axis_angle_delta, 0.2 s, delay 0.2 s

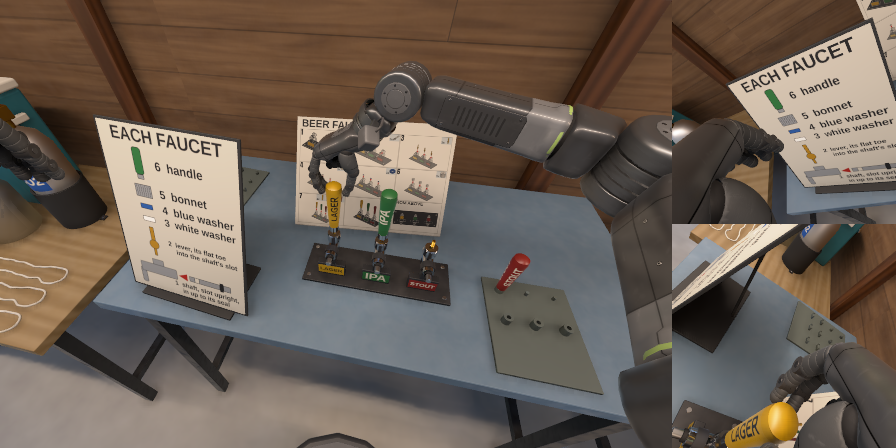R 520 -83 259, 0 -1 -100, 52 85 -1, 32, tips 14 23 124, 25 70 125, 6 70 125, -10 41 58, -22 41 52. L 342 271 423, 0 0 -100, -100 0 0, 96, tips 15 12 123, 21 -106 124, 4 -106 125, -13 -107 122, -28 -104 102. Base. Head -9 45. Camera 72 -12 620, 69 -11 -71, -16 -99 0

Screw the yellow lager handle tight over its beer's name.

right position: 0.1 -0.1 0.2; rotation: 0.00 0.00 1.00 47.7; gripper: 3.2; thumb: 0.0 0.0 0.0; index: -0.1 0.0 0.0; middle: 0.1 0.0 0.0; ring: 0.0 -0.1 0.6; little: 0.1 -0.2 0.5
left position: 0.0 0.0 0.0
base: 0.0 0.0 0.0
